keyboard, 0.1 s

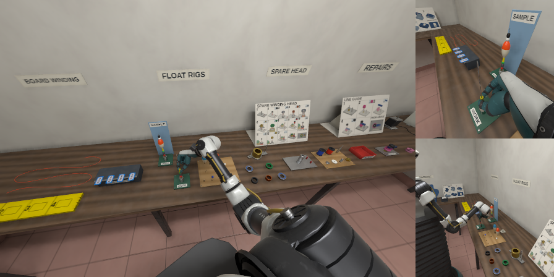R -137 597 436, -36 80 -47, -77 3 64, 0, tips 15 36 124, 17 56 125, 6 44 67, -10 42 59, -22 41 54. Base. Head -34 40. Camera 708, 1 66 75, 100 -1 0

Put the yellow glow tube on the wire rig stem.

> d1 w1 thumb -1 -2 0 index 0 3 0
